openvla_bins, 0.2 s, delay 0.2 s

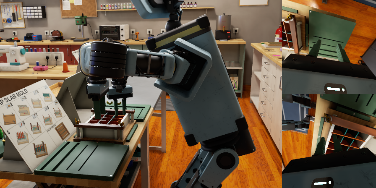R -95 85 1391, 2 97 26, -95 10 -29, 24. L -156 73 1162, 3 96 26, -19 26 -95, 50. Base. Camera 555, -2 -96 -26

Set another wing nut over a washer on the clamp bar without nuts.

124 118 164 128 107 122 57 128 128 128 128 128 128 116 128 128 128
